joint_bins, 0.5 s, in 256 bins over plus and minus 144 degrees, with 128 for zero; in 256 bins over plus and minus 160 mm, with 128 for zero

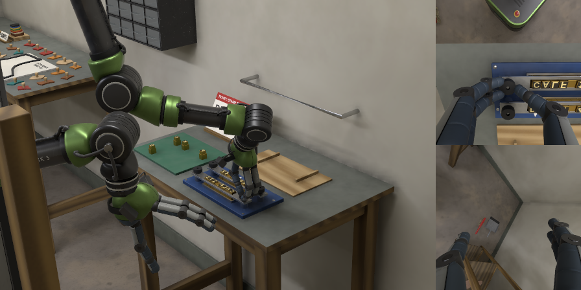R joints 2 -31 134 0 -102 0, 361 -230 229, 67 -2 -74, 74 -2 67, 126, tips 0 -75 146, 12 74 147, -12 74 147. L joints 4 7 73 -34 -102 -58, 448 306 48, 0 0 -100, -60 80 0, 15, tips 0 18 144, 12 -15 146, -12 -13 145. Torso joints 825. Base. Camera 548 -1251 888, -10 91 -41, 100 9 -4

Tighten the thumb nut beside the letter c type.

128 128 128 128 128 128 255 128 128 128 128 128 128 128 128 128 128 128 128 128 128 127 0 128 128 128 128 128 128 128 128 128 128 128 128 128
